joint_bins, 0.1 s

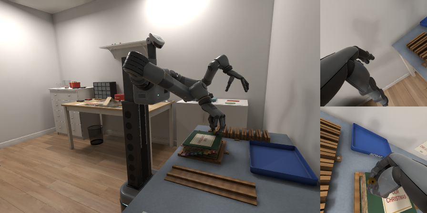R joints 86 82 -104 132 46 -71 112, 537 -240 72, -1 1 -100, 86 -51 -1, 17, tips 17 29 124, 25 62 125, 6 63 125, -13 42 57. L joints 52 50 -30 117 47 -99 54, 599 155 233, 0 0 -100, -100 0 0, 96, tips 17 13 122, 29 -106 123, 6 -107 125, -18 -107 121. Torso joints 575. Base. Camera 655 -1052 348, -46 87 -19, 89 46 -3

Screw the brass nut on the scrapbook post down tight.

130 114 133 118 149 105 160 5 128 128 128 128 128 128 128 128 128 128 128 128 128 128 128 128 128 128 128 255 128 128 128 128 128 128 128 128 128 128 128 128 128 128 128 128
